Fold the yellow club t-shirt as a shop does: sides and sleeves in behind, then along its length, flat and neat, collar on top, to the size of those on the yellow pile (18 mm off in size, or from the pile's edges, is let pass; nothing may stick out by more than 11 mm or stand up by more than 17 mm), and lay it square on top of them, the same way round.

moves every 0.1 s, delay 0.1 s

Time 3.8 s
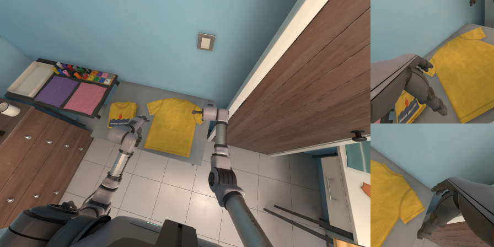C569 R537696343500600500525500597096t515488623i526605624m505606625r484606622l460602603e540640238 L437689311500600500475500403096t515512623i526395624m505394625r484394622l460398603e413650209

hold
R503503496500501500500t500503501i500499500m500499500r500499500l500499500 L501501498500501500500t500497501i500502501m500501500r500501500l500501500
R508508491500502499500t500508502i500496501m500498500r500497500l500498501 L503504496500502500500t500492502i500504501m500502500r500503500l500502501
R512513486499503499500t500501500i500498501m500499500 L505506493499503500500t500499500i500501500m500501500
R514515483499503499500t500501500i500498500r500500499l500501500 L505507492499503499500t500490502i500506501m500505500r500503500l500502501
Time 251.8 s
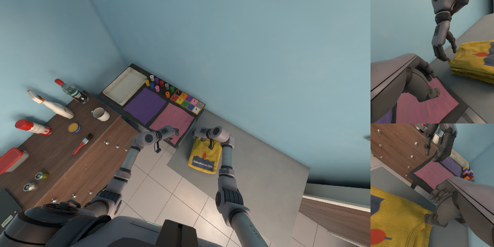C569 R525710301499600494414502551038t514520624i523573625m505574625r487574622l466574610e547648215 L481700303523597504422520441028t515474624i522432625m505431626r489460566l473462559e419649216

R522486490501507504500
R522488489501507504500
R522490488501507504500
R523492488501508504500m500501500
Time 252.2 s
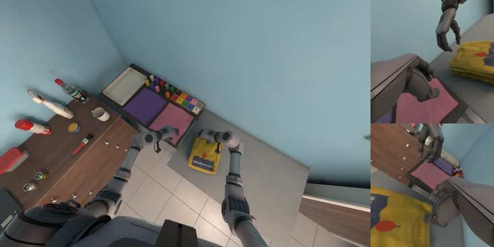C569 R534704297492600497421496561039t515520624i523574625m505574625r487575622l466575610e554650207 L481700303523597504422520441028t515474624i522432625m505431626r489460566l473462559e419649216

R523494488502508504500
R524496487502509503500
R525497486501510502500
R526497485501510502500t500499500
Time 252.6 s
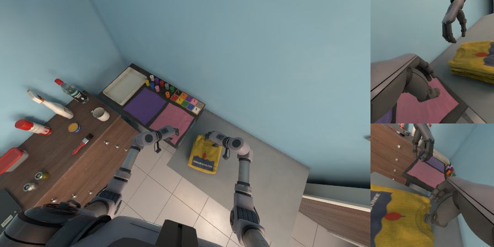C569 R544702292487599501430490570040t515520624i523574625m505575625r487575622l466575610e562650197 L481700302523597504422520441028t515474624i522432625m505431626r489460566l473462559e419649216

R528497485502510502500 L500500500
R529497484502510502500
R530497483502510502500
R532498482502510503500r500501500l500501500
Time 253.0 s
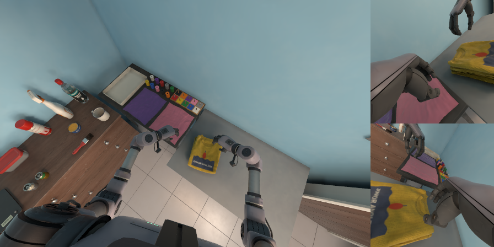C569 R556700285484599505441487580040t515519624i523574625m505575625r487575622l466575610e571648186 L481700303523597504422520441028t515474624i522432625m505431626r489460566l473462559e419649216

R534498481501510502500
R535499481501510502500
R535499480502510502500
R536499479502510502500i500501500m500501500
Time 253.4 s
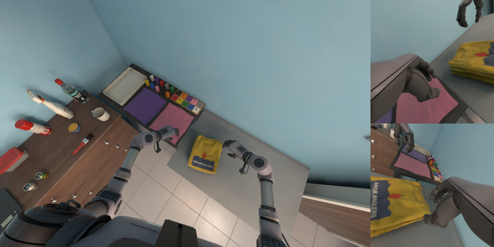C569 R569699278482598509452483586040t515519624i523574625m505575625r487575622l466576610e580644178 L481700303523597504422521441028t515474624i522432625m505431626r489460566l473462559e419649216

R537499478502510502500
R535500481502509502500
R522501487
R508501495500502500500
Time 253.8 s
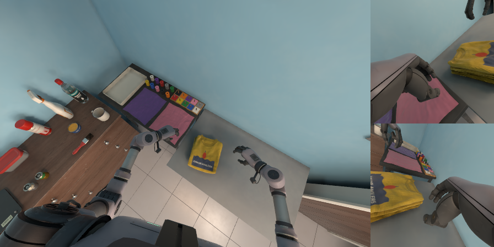C569 R586699269480597515467479592041t515519624i523575625m505575625r487575622l466576610e590636166 L481700302523597504422521441028t515474624i522432625m505431626r489460566l473462559e419649216

hold
R499500501
hold
Rt515504501i501511500m500505501r500501500
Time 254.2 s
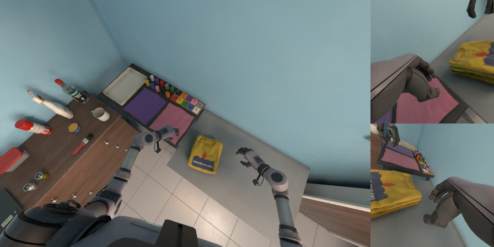C569 R586699268481597515468479592041t515519624i523575625m505575625r487575622l466576610e590636166 L481700302522597504422520441028t515474624i522432625m505431626r489460566l473462559e419649216

Rt541527493i503533496m500521503r499512501l499504499
Rt551548477i506555482m500547498r497529500l497515497
Rt536564461i505550476m500561485r495556485l493531489
Rt503561457i504535476m500549480r495551480l492537481
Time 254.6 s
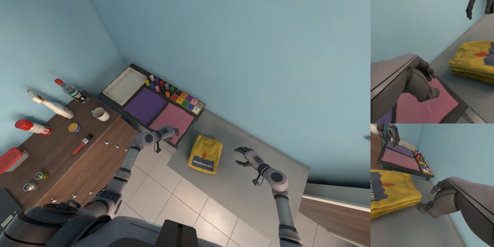C569 R586699268481597515468479592048t564551612i527619617m505610627r485596623l464585608e590636166 L481700302522597504422520441028t515474624i522432625m505431626r489460566l473462559e419649216

Rt486541471i502515487r497531483l494529481
Rt485520487i501507494m500511491r499510492
Rt493506497i500502498m500508492r499508492l498507493
R498501501t496502499
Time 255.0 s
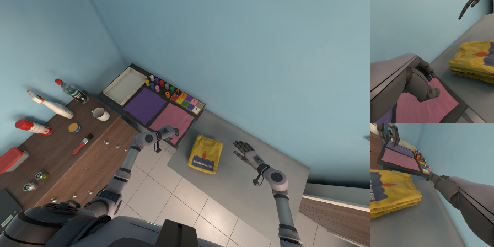C569 R586699268481597515468479592029t559602575i530643598m505649607r481638604l456620588e590636166 L481700302522597504422520441028t515474624i522432625m505431626r489460566l473462559e419649216

R489507505501498500500
R479513510502496499500t500500499l500501498
R474516512502496498500t499501500
R475516512503496498500t498501500
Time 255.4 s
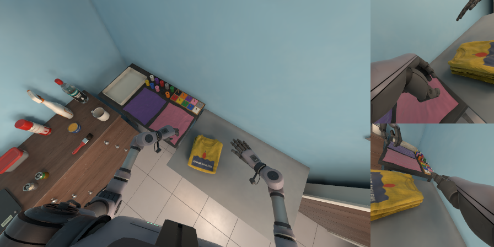C569 R580702271481597516464478591030t557603574i530643597m505653602r480644598l456622586e583641170 L481700303522597504422520441028t515474624i522432625m505431626r489460566l473462559e419649216

R477515511503496499500t499501500l500501499
R478516510502496499500
R478516510502496498500l500502498
R479515510503496498500t501500500l500502498
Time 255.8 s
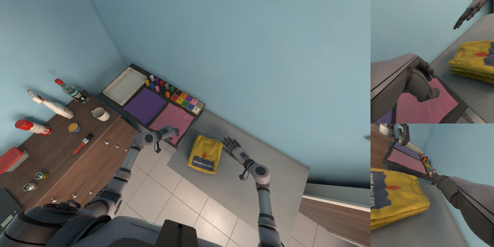C569 R570709276482597519458475588029t556604574i530643597m505653602r480644598l456622586e573646175 L481700303522597504422520441028t515474624i522432625m505431626r489460566l473462559e419649216

R480515509503496499500
R481516508503496499500
R482516508503496499500t497501500
R484515507503496498500t496501500l500501499
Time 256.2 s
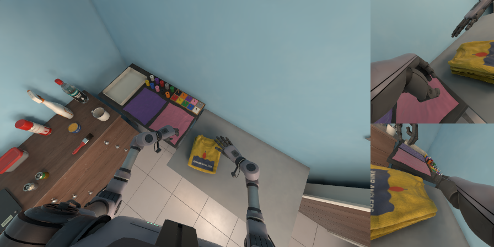C569 R563715280483596521453473584030t557603574i530643597m505653602r480644598l456623585e567648179 L481700303522597504422520441028t515474624i522432625m505431626r489460566l473462559e419649216

R485515507502496498500t497501500
R486515506502496499500
R487515506502497500500
R488517504501497500500t502499500
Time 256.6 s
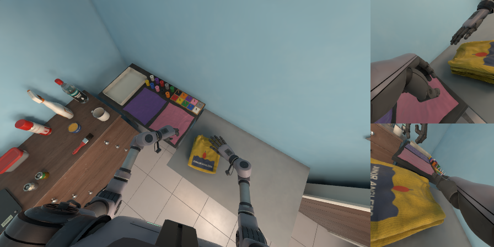C569 R555723283483596524447471580028t554605574i530643597m505653602r480644598l455624584e560651186 L481700303522597504422520441028t515474624i522432625m505431626r489460566l473462559e419649216

R490517504501497500500
R490517505501497500500
R490517504501498501500
R491516503501498501500
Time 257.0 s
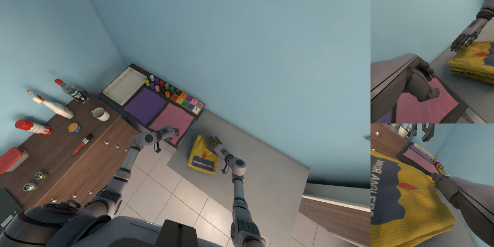C569 R551730285482595525444469577029t556604574i530643597m505653602r480644598l455624584e557651193 L481700303522597504422520441028t515474624i522432625m505431626r489460566l473462559e419649216

R492513503501497501500
R493511503501497500500
R494509502
R495507501
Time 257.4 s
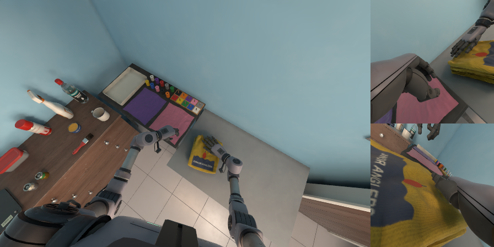C569 R547736286480595526441467574029t556604574i530643597m505653602r480644598l455624584e556651198 L481700303522597504422520441028t515474624i522432625m505431626r489460566l473462559e419649216

R496506501
R496505501
R496504500
R496503501
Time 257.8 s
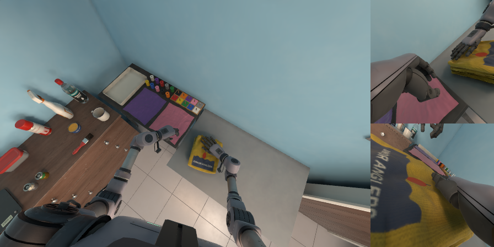C569 R545738287480595526441467574029t556604574i530643597m505653602r480644598l455624584e555651200 L481700303522597504422520441028t515474624i522432625m505431626r489460566l473462559e419649216

R495502502
R494501502
R493501501
R493501501
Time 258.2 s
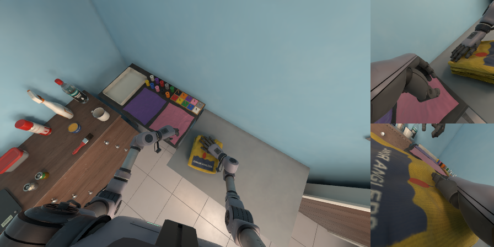C569 R543739287480595526441467574029t556604574i530643597m505653602r480644598l455624584e553651201 L481700303522597504422520441028t515474624i522432625m505431626r489460566l473462559e419649216

R493501502
R493501502
R492501503
R491500503
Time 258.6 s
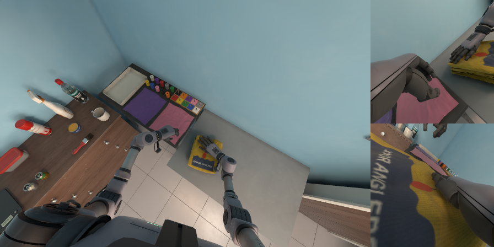C569 R540739288480595526441468574029t556604574i530643597m505653602r480644598l455624584e552651202 L481700303522597504422520441028t515474624i522432625m505431626r489460566l473462559e419649216

R491500503
R491500503
R490500503
R490500503
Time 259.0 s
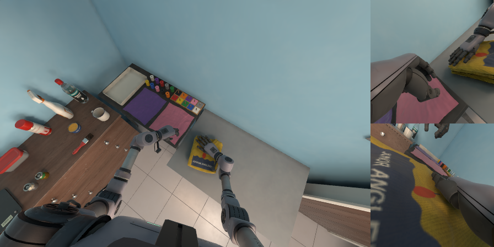C569 R537739289480595526441468574029t556604574i530643597m505653602r480644598l455624584e550651203 L481700302522597504422520441028t515474624i522432625m505431626r489460566l473462559e419649216

hold
R498500501
hold
R500500500
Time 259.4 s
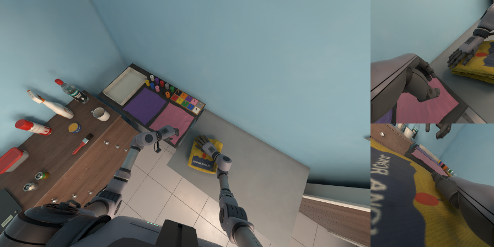C569 R534739290480595526441468574030t556604574i530643597m505653602r480644598l455624584e548651204 L481700302522597504422520441028t515474624i522432625m505431626r489460566l473462559e419649216

R500501500
R501504500
R500507500
R500508500
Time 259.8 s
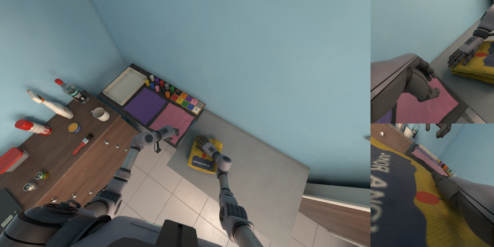C569 R534741290480595526441467574030t556604574i530643597m505653602r480644598l455624584e549651205 L481700303522597504422520441028t515474624i522432625m505431626r489460566l473462559e419649216

R500508500
R500507500
R500507499
R500505500
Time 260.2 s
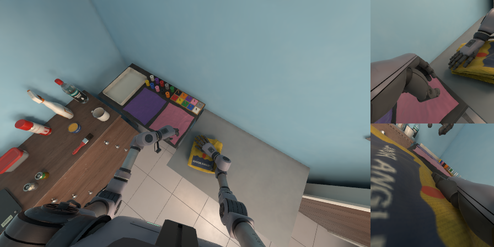C569 R534744290480594526441467574030t556604574i530643597m505653602r480644598l455624584e549650209 L481700302522597504422520441028t515474624i522432625m505431626r489460566l473462559e419649216

R500504500
R500504500
hold
R500502500
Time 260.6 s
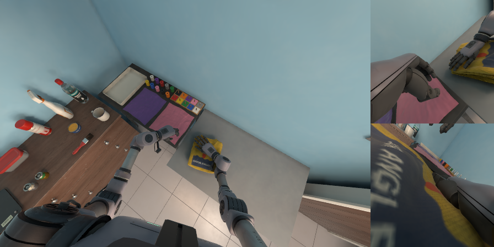C569 R534745290480594526441467574030t556604574i530643597m505653602r480644598l455624584e549649211 L481700303522597504422520441028t515474624i522432625m505431626r489460566l473462559e419649216

R500503500
R500503500
R500503500
R500503499i500499500
